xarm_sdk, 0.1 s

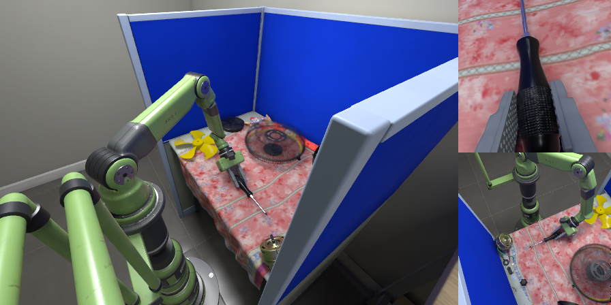R 384 -2 13, 1 -77 -64, -100 0 -1, 31. Camera 47 -410 646, 42 63 -65, 83 -56 0
arm.set_servo_cartesian([384.1, -1.9, 13.5, -179.4, -50.3, -90.3])
arm.set_gripper_position(255)

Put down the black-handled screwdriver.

arm.set_servo_cartesian([384.3, -2.1, 12.4, -180.0, -50.1, -89.8])
arm.set_gripper_position(180)
